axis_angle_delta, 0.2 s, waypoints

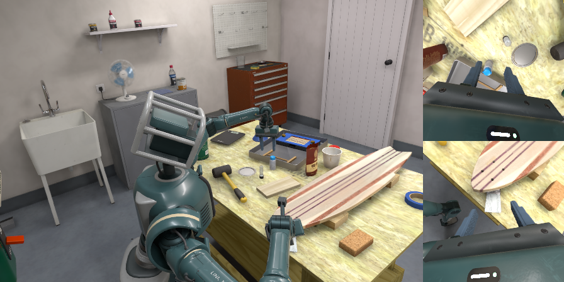R 399 -90 103, 31 63 -71, 95 -16 27, 73. L 492 475 157, 6 2 -100, -89 46 -4, 50. Base. Camera 129 -836 794, 5 92 -39, 99 -9 -8

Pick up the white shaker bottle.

right position: 1.2 2.0 -2.5; rotation: 0.71 0.49 -0.51 14.6
left position: 2.6 3.2 -1.7; rotation: -0.12 0.24 0.96 7.4
base: 0.0 0.0 0.0
